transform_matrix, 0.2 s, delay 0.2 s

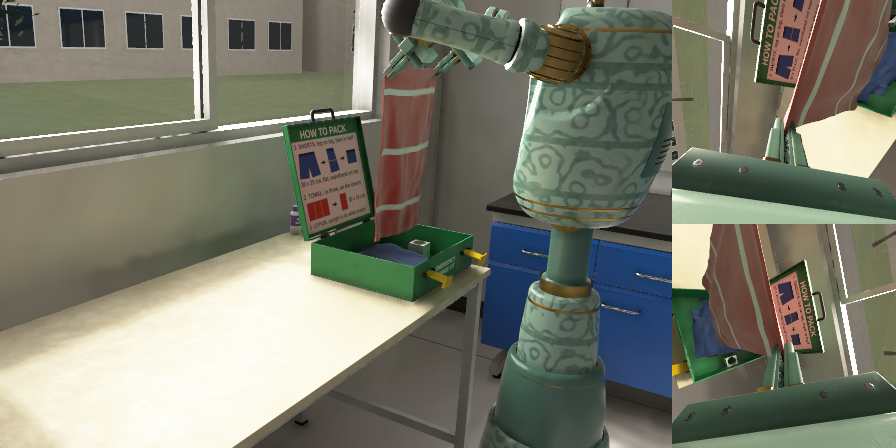R 482 -170 610, 67 31 -68, 71 0 70, 3. L 482 103 614, 71 0 -71, -71 -1 -71, 3. Base. Camera -403 1617 684, 55 -79 -27, -82 -57 3
right matrix: -0.215 0.714 0.666 0.482 0.952 0.001 0.306 -0.170 0.218 0.700 -0.680 0.610; gripper: 0.003
left matrix: 0.002 -0.707 0.707 0.482 -1.000 -0.006 -0.003 0.103 0.006 -0.707 -0.707 0.614; gripper: 0.003
base: 0.000 0.000 0.000

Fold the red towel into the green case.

right matrix: -0.215 0.713 0.667 0.481 0.952 0.003 0.305 -0.169 0.216 0.701 -0.680 0.610; gripper: 0.000
left matrix: 0.001 -0.706 0.708 0.482 -1.000 -0.004 -0.003 0.104 0.005 -0.708 -0.706 0.614; gripper: 0.000
base: 0.000 -0.034 0.000
